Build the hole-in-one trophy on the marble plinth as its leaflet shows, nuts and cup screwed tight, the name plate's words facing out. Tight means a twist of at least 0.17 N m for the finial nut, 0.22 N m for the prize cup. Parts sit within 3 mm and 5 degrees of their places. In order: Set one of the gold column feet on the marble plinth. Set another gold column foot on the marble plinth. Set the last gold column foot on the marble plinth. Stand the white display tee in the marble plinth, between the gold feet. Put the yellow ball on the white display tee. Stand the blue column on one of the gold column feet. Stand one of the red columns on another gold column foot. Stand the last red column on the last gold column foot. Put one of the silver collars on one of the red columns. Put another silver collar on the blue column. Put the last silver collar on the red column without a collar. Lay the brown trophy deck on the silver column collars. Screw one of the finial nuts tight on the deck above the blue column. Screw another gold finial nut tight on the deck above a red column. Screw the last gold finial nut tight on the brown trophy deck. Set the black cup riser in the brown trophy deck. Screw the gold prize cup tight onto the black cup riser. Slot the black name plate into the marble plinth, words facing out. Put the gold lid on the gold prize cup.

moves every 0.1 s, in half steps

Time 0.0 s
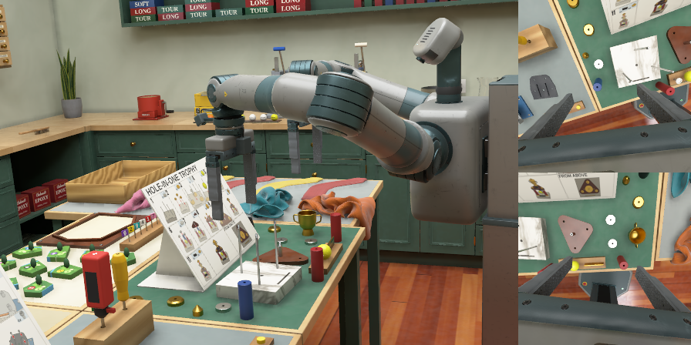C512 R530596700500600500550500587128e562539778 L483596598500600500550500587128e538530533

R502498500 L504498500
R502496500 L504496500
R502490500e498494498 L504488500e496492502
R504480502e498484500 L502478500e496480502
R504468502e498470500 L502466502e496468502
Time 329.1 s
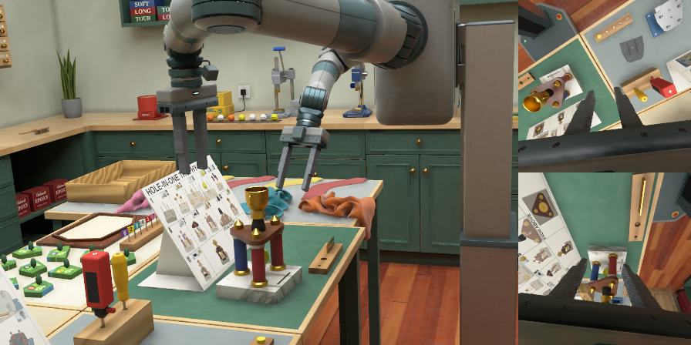C512 R520606678471583452586500449070e568523786 L465567577500600500436500423039e494483498

R636578554473464513500e669506544
R621598547475468512500e616512522
R591614535482476509500e556526504
R560620525487484506500e512542492
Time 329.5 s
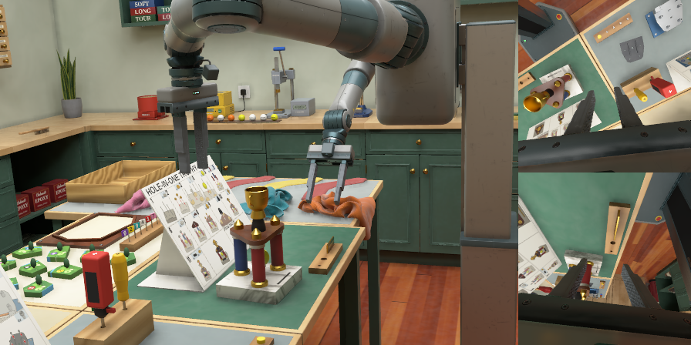C512 R540620686476573436594500465070e591525791 L465567577499600500436500423039e493483498

R532602512e488546488
R517576505
R508542501
hold
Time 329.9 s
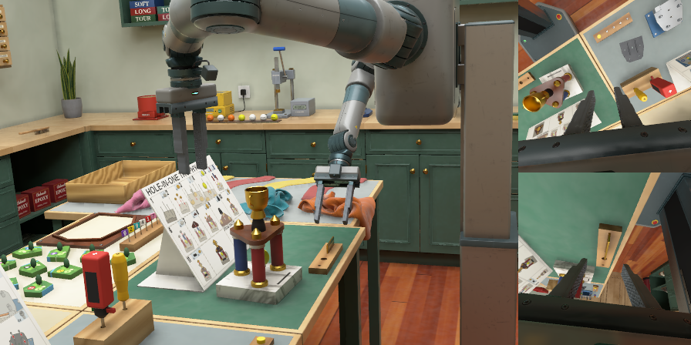C512 R544635688478570433595500469070e589531790 L464567577500600500436500423039e493483498

R502506500
hold
hold
R502502498500498500460
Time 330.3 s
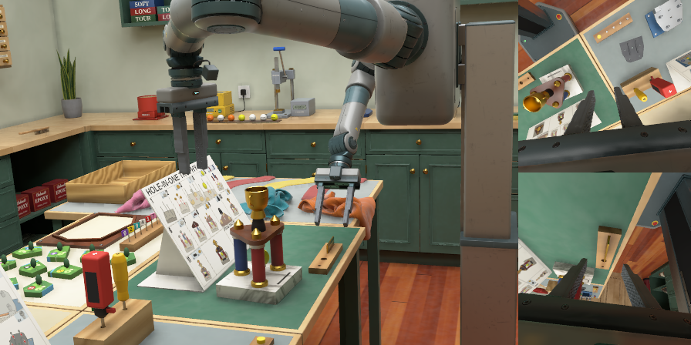C512 R544635688478571433595500469070e589531790 L465567577500600500436500423039e493483498

R502516498500500500460
R502534498500500500468
R502556498
R502566498
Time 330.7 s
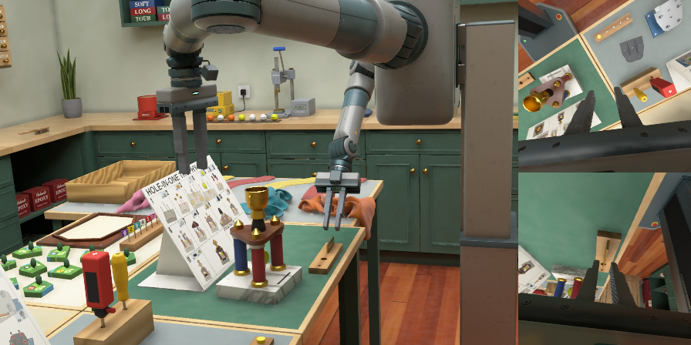C512 R544640688478571433595500469022e587534789 L465567577500600500436500423039e493483498

R502562498
R502548498
R502528500
hold
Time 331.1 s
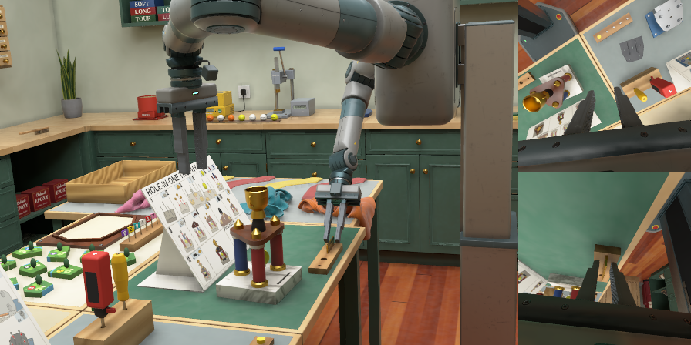C512 R544648688478570432595500469022e584539786 L464567577500600500436500423039e493483498

hold
hold
hold
R502498498502500500478
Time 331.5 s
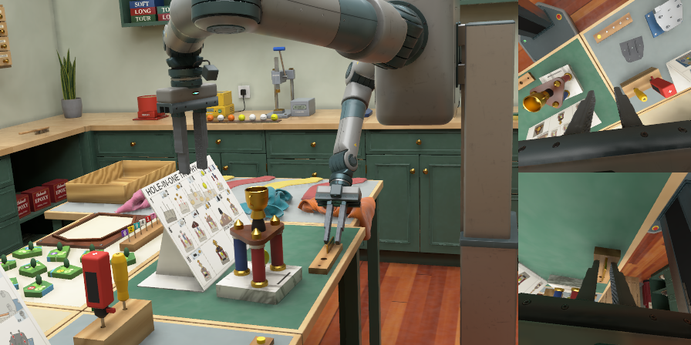C512 R544649688478571433595500469020e584539786 L465567577500600500436500423039e493483498

hold
hold
hold
R502488498
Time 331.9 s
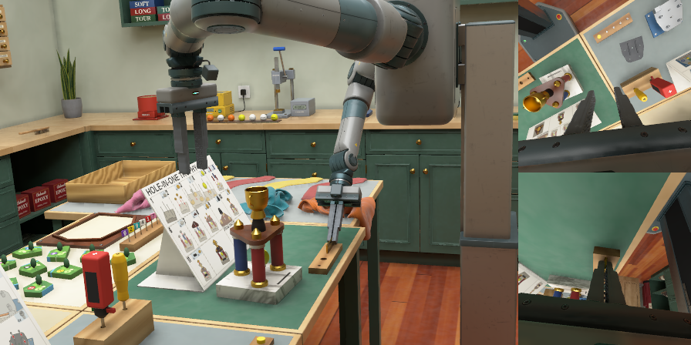C512 R544649688478571433595500469003e585540786 L465567577500600500436500423039e493483498

R502468498
R498434491
R493396480500502500500e539462519
R483372450e542480514
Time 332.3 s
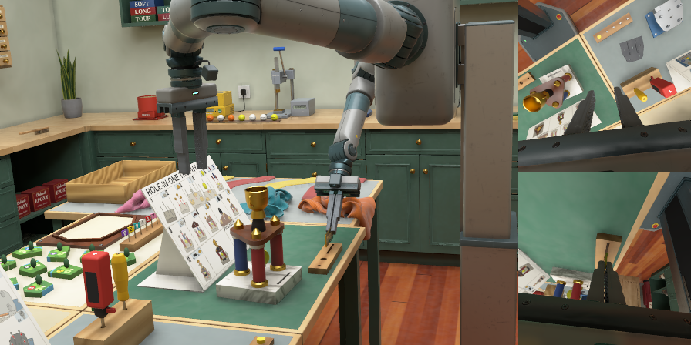C512 R543638687478571434595500468003e590537788 L464567577500600500436500423039e493483498

R470370419498506500500e520510500
R458382388498506502500e487546481
R447396370498508502500e450574464
R441404361500510502500e418590448
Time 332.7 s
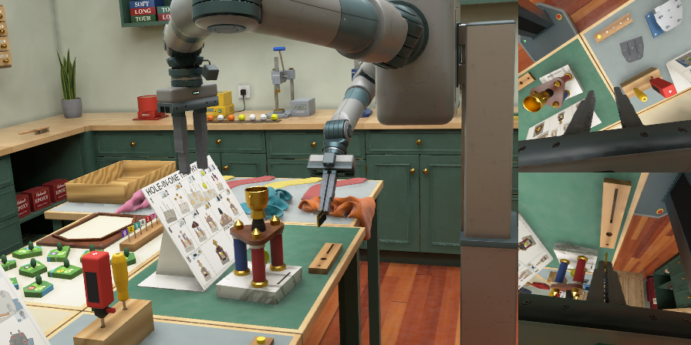C512 R537620670476571434594500466003e590541787 L465567577500600500436500423039e493483498

R439410356500512502500e393596431
R442438365500512502500
R447486380
R452536399498506502500
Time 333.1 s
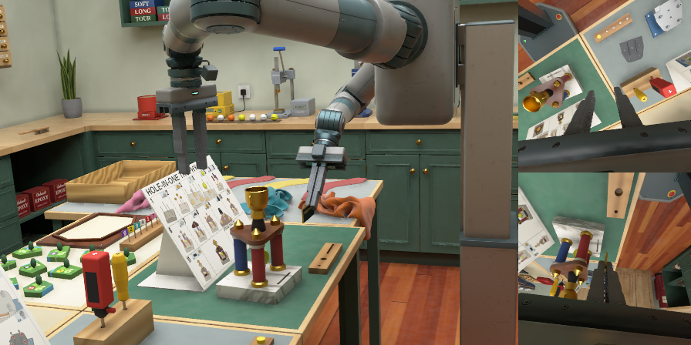C512 R527612649473571435592500461003e573556775 L464567577500600500436500423039e493483498

R456572419
R456588431e459570425
R455592435e459562427
R453590434e457556427
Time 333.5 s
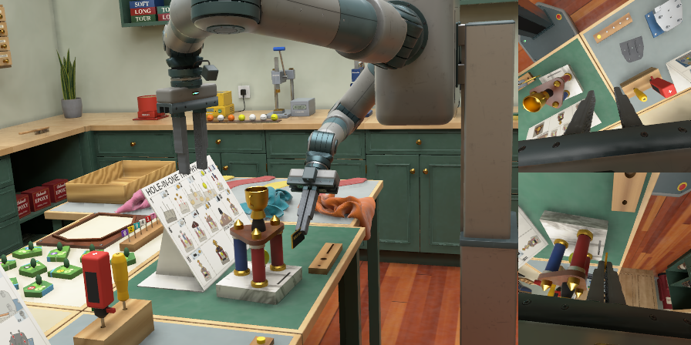C512 R520626637472571435592500460003e566569763 L465567577500600500436500423039e493483498

R451586434e457552423
R456576439e463546428
R464562451e470534442
R478540467
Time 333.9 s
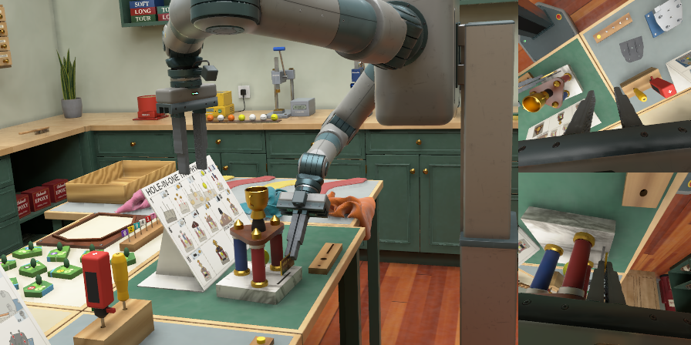C512 R512638627472571435592500460003e560576752 L464567576500600500436500423039e493483498

R489522484
hold
hold
hold
hold
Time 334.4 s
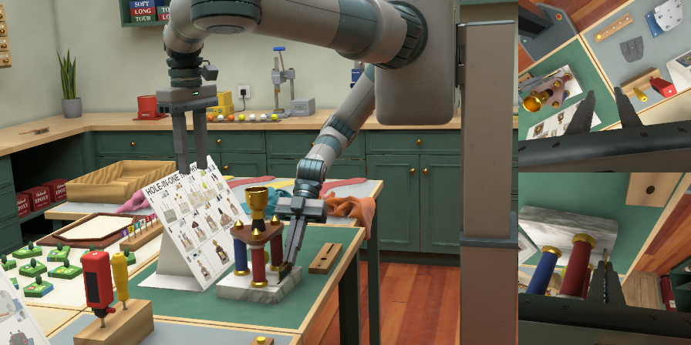C512 R511640626471571435592500460003e559578749 L464567577500600500436500423039e493483498

R500498500498500502500
R498502502493500505500
R495504503487500506500
R497506504484500507500e533512508
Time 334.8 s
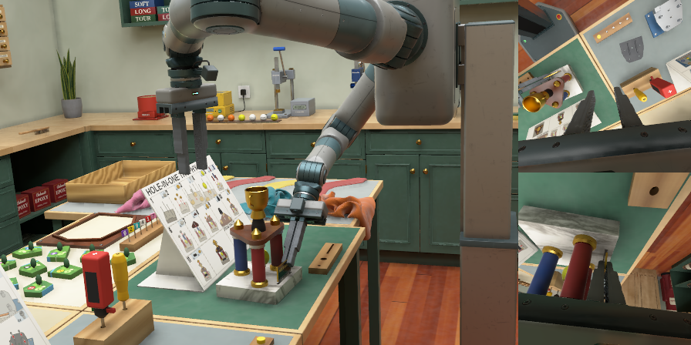C512 R511640626470568433592500460003e560578749 L464567576500600500436500423039e493483498

R500506502e532514504
R502508502e525516498
R502508502e513510496
R502506500e505506497
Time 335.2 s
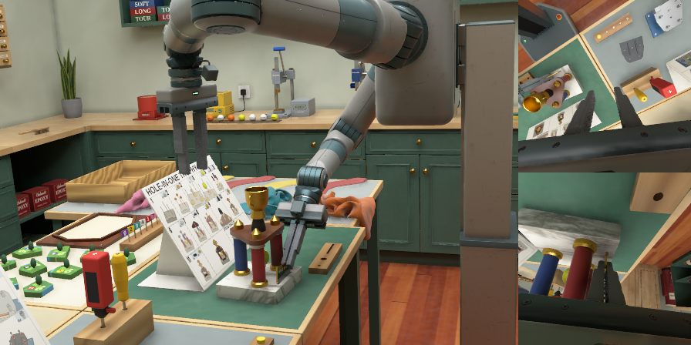C512 R510642626469564430592500460003e565581750 L464567577500600500436500423039e493483498

R502504500e500502498
Re498500498
hold
hold
R505498505
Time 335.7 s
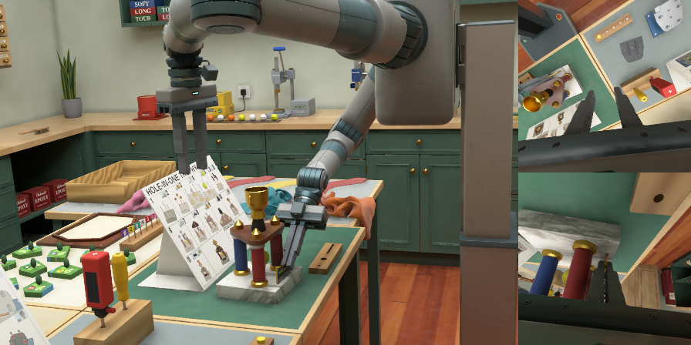C512 R510642626469564430592500460003e565581750 L464567577500600500436500423039e493483498

R506498509
R506502509505500497500
R503504505509500496500
R502510500513500494500
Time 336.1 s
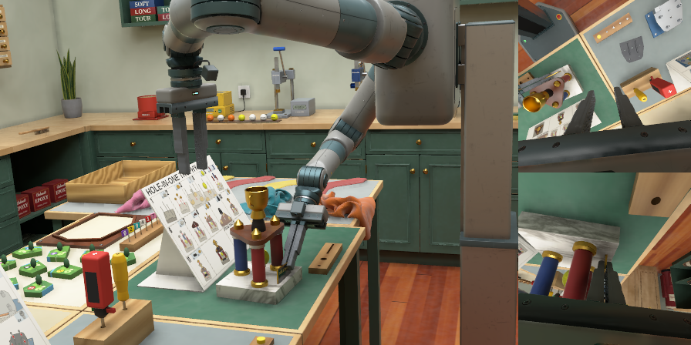C512 R511643627470567432592500460003e565581750 L464567577500600500436500423039e493483498

R500514498513500494500
R502512498511500496500
hold
hold
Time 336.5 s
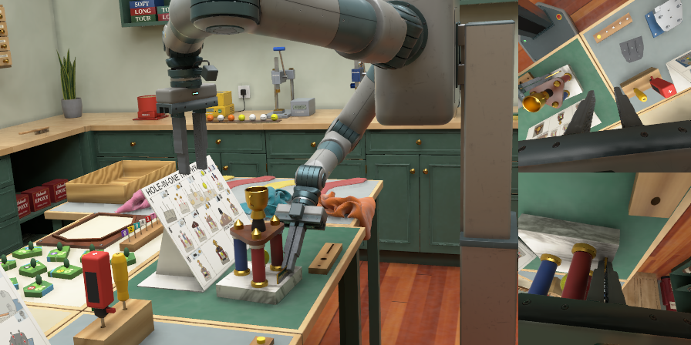C512 R511644627471571436592500460003e562581747 L464567577500600500436500423039e493483498

R502500500
hold
hold
R502500500500500500510
R502500500500500500507
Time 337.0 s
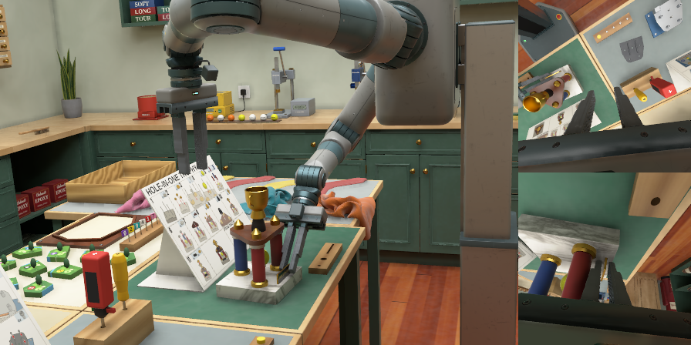C512 R511645627471571435592500460012e562581747 L464567577500600500436500423039e493483498

hold
hold
R504492509
R511480518
R517468528504500499500
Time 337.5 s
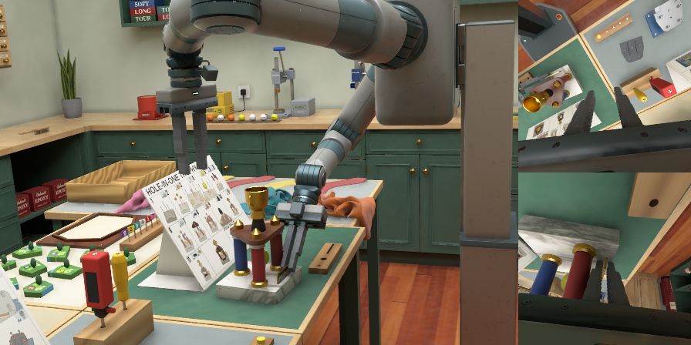C512 R511643628472571436592500460010e563581748 L464567576500600500436500423039e493483498

R525458529513500494500
R532458522527500489500
R538460513540500481500e426478470
R542450504549500479500e398476444
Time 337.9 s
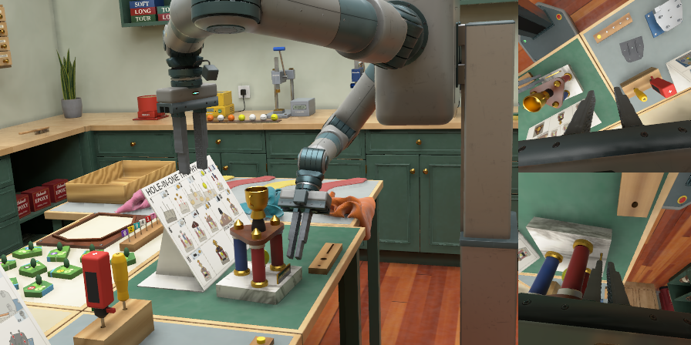C512 R516637631476581446592500460010e560578749 L465567577500600500436500423039e493483498

R541428499551500479500e377468428
R531396506542498483500
R515364517528496489500
R495348540518490493500
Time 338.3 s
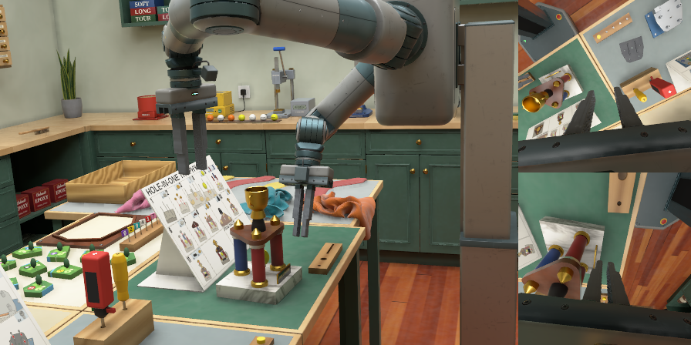C512 R520621632484592464592501461010e542572740 L464567576500600500436500423039e493483498

R475350567511482494500
R458372596511474496500
R445400622511468496500
R435428641511464496500
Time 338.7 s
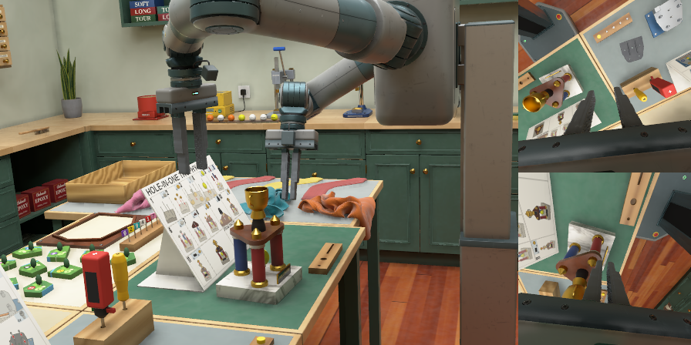C512 R513602647490594468596501473010e534554749 L464567577500600500436500423039e493483498

R429450652513460496500
R424464657513460496500
R424470659515460497500
R421474660514460499500
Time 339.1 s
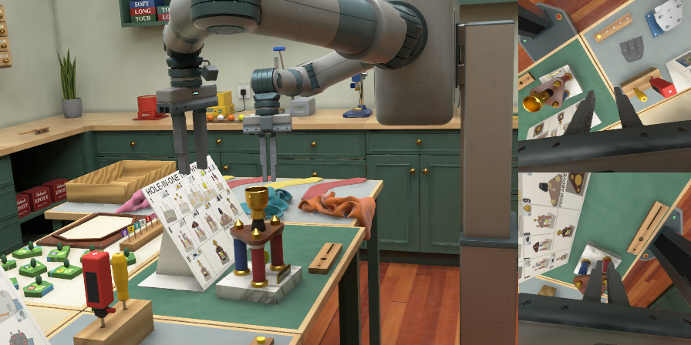C512 R501596672499597474600500495010e539538764 L464567577500600500436500423039e493483498

R423474661514458501500e529428550
R423476661514458501500e525434541
R423476661514458503500
R423476663516460503500
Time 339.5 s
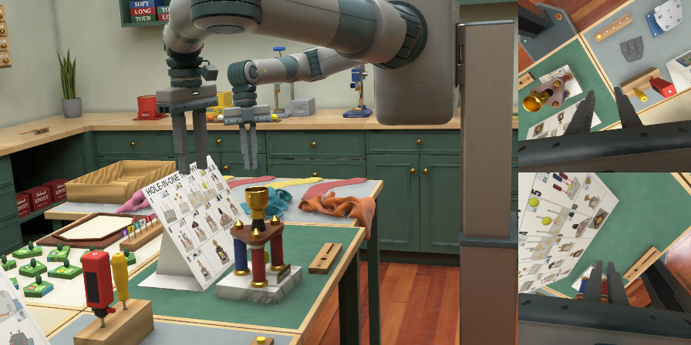C512 R488593697504598481598500518010e543527772 L464567577500600500436500423039e493483498

R421476660515460505500
R421474662515460505500
R419476660515458505500
R419478662515458507500
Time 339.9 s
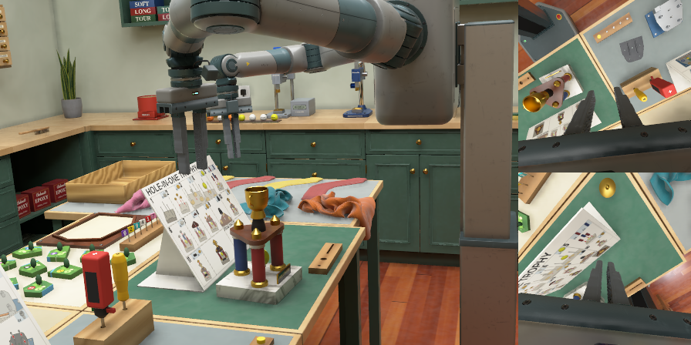C512 R475589722505599489592500539010e545521774 L464567577500600500436500423039e493483498

R419484662515458507500
R420500658515460509500
R423530650513462508500
R433570630513466508500
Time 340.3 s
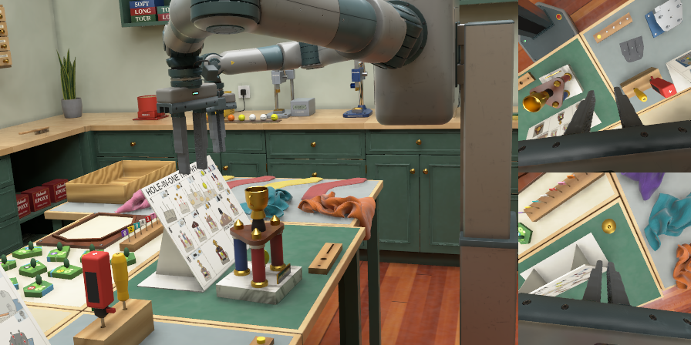C512 R462590747503600496582500558010e543517773 L464567577500600500436500423039e493483498

R448610602511472508500
R467644569
R482666539505490505500
R493670517
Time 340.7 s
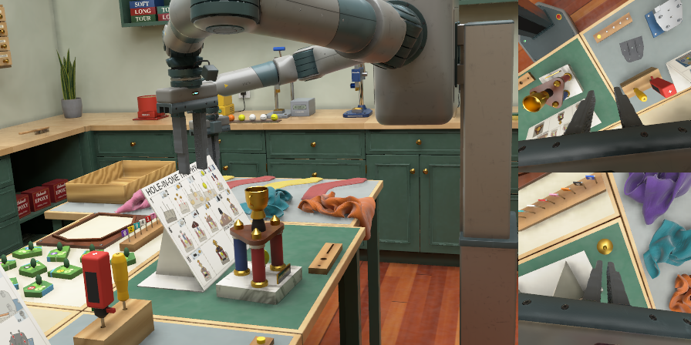C512 R456612758501600499575500566010e540526769 L464567577500600500436500423039e493483498

R499666506504498503500
R502642500
R503608496
R503570496
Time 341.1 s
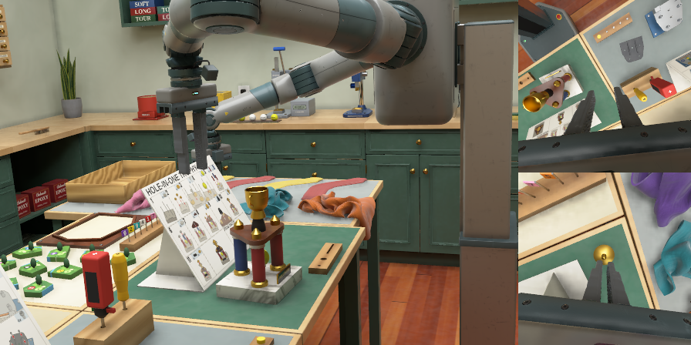C512 R456633759501600500575500566010e537538763 L464567577500600500436500423039e493483498

hold
hold
hold
hold
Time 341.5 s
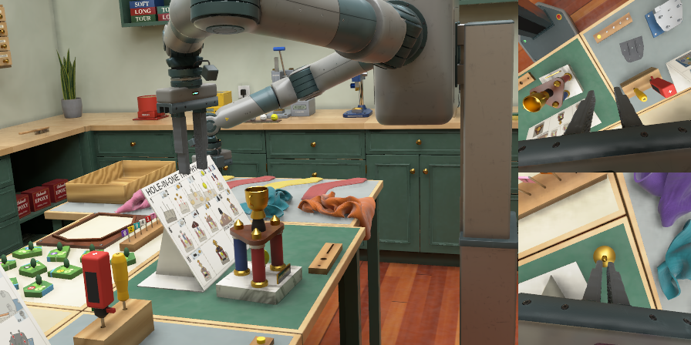C512 R456636758500600500575500566010e537540761 L464567577500600500436500423039e493483498

hold
R502498500500500500526
hold
hold
hold
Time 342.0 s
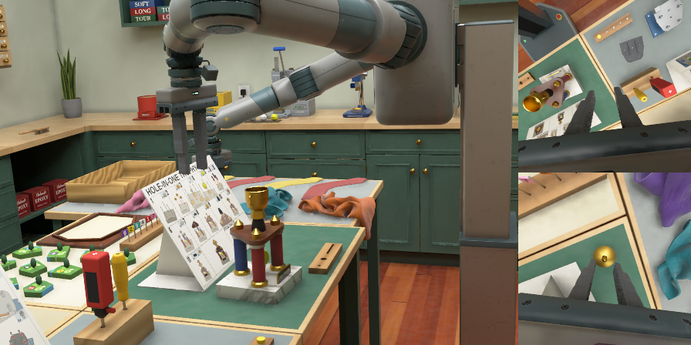C512 R456636758500600501575500566036e537540761 L464567577500600500436500423039e493483498

R504508499
R504526499
R504548499
R502566500
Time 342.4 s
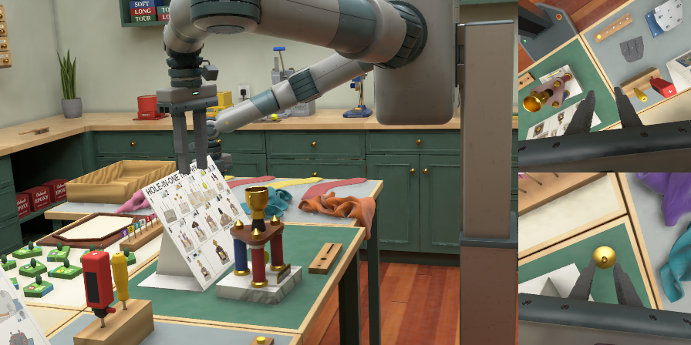C512 R456641758500600500575500566036e536542760 L465567577500600500436500423039e493483498

R502568500
R502556500
R502538498
hold
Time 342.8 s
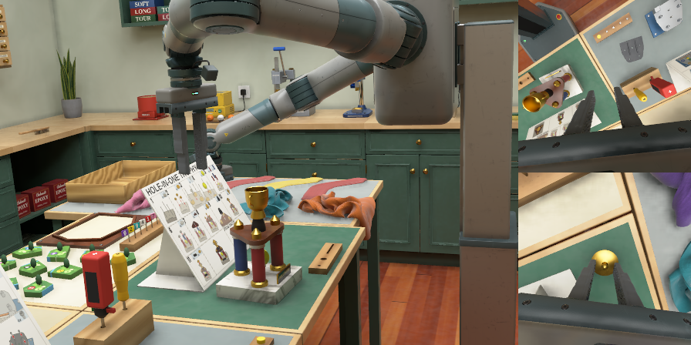C512 R456650758500600500575499566036e534547755 L464567577500600500436500423039e493483498

hold
hold
hold
R504498501500500500464
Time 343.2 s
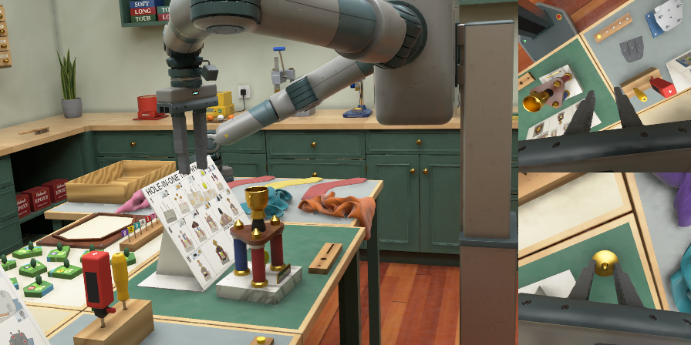C512 R456650758500600500575500566034e534548754 L464567577500600500436500423039e493483498

hold
hold
hold
R502494500
R502476500
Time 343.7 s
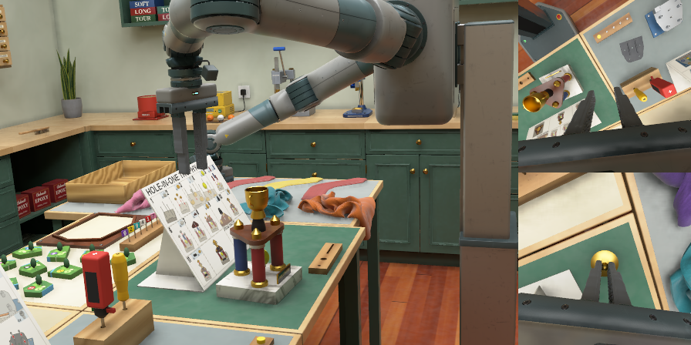C512 R456650758500600500575499566013e534548754 L464567577500600500436500423039e493483498

R502450500
R502406500
R502368500
R504340501
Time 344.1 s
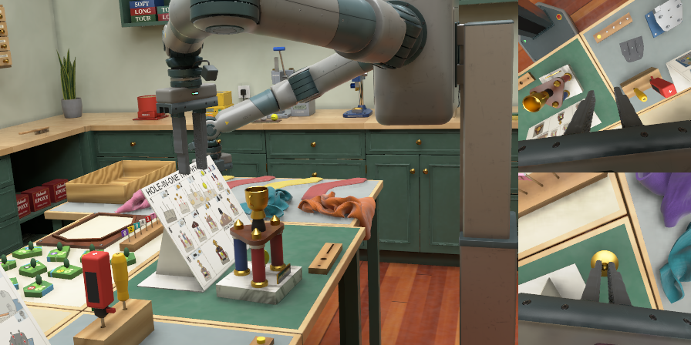C512 R456636758500600501575499566013e536542760 L464567577500600500436500423039e493483498

R504328499
R504324499498500500500
R504322499
R505322493
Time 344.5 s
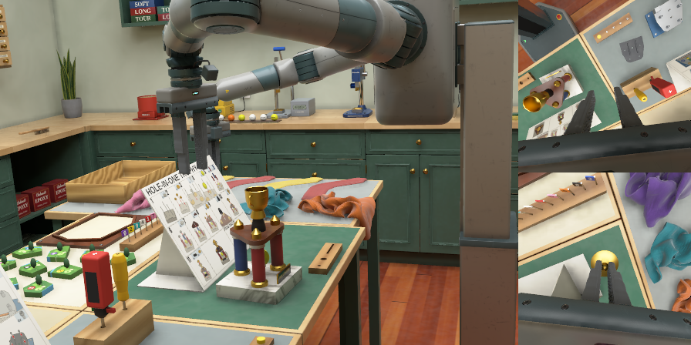C512 R456609758499600501575500566013e540528769 L464567577500600500436500423039e493483498

R509322485
R515330462498498498500
R522342437498496498500
R532370402500494498500
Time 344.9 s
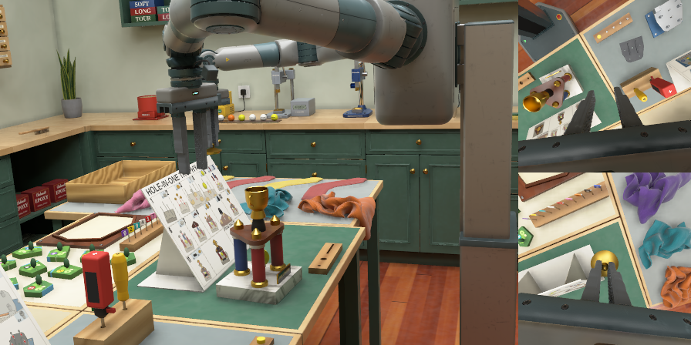C512 R458583752499600500574500567013e541515773 L464567577500600500436500423039e493483498

R540398373500494498500
R548432352500492500500e480466488
R550456339498492500500e473480481
R553474333498490498500
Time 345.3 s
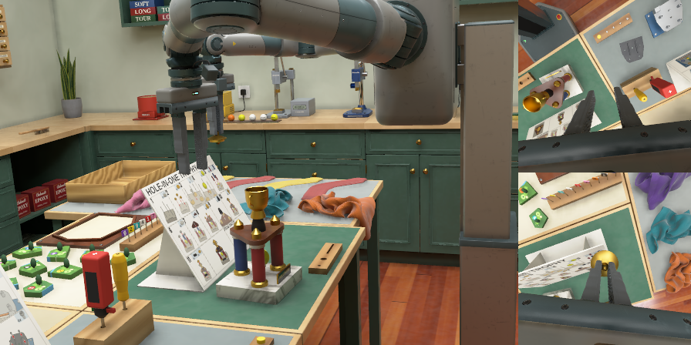C512 R464572730499600501572500570013e540509772 L464567577500600500436500423039e493483498

R554482331498492498500
R554486329498492498500
R554488329498492500500
R554488329498490500500
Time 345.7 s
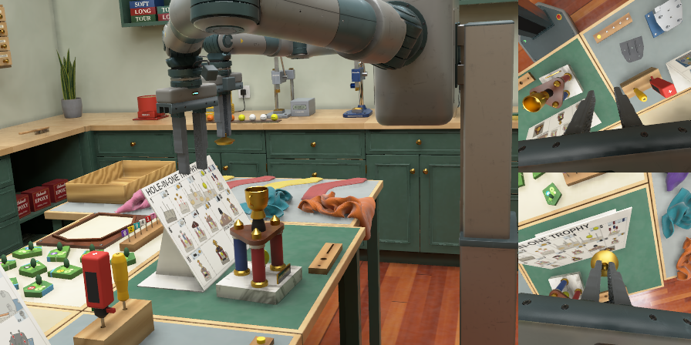C512 R472570703499600501569500573013e532509766 L464567577500600500436500423039e493483498

R554488331498490500500
R554488331498490498500
R553488333498492498500
R555488333498492500500
